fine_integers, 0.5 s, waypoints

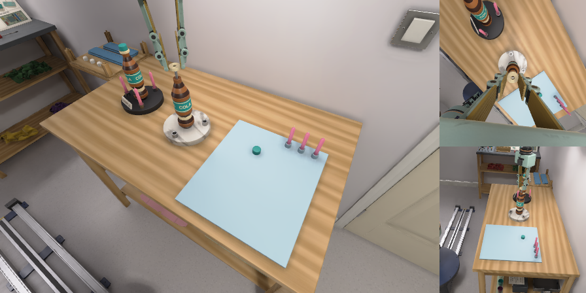R 771 127 276, 0 0 -100, 71 -71 0, 33. Camera 365 -294 567, 53 36 -76, 53 -85 -3
77110,12691,27637,29031,12006,26,3272

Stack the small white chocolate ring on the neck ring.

77103,12710,25611,29130,11824,-52,2527
